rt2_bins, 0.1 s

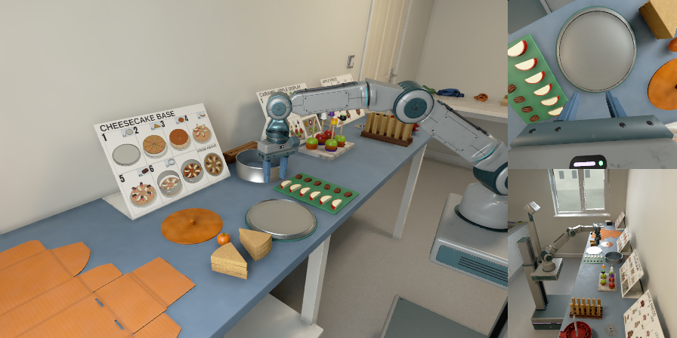R 630 363 117, 0 0 -100, 37 93 0, 50. Base. Camera 184 1128 544, 51 -75 -42, -82 -58 3

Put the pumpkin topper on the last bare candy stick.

0 128 128 128 128 128 128 140 147 128 139
